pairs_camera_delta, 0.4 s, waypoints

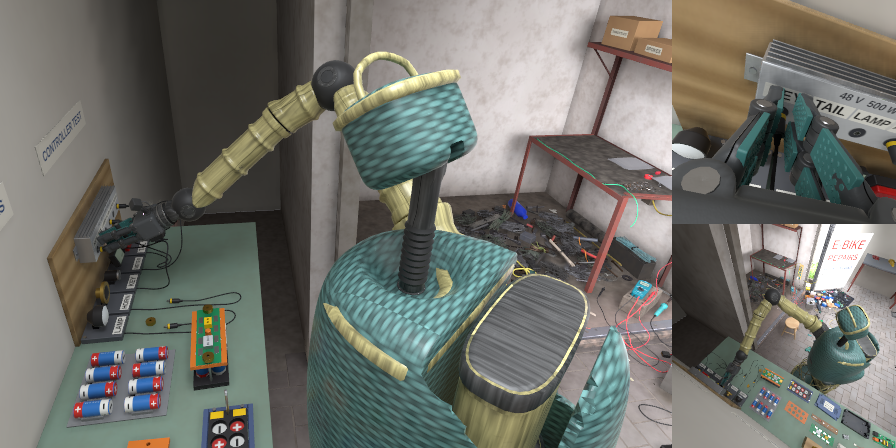R -590 43 1248, -91 40 5, -18 -51 84, 13. Base. Camera 896, 4 -86 -50

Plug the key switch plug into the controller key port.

position x=-15 y=+1 z=-3 rotation rx=-0.2 ry=-0.4 rz=+0.4 grip=-13 | base forward=+0 left=+0 turn_left=+0.0
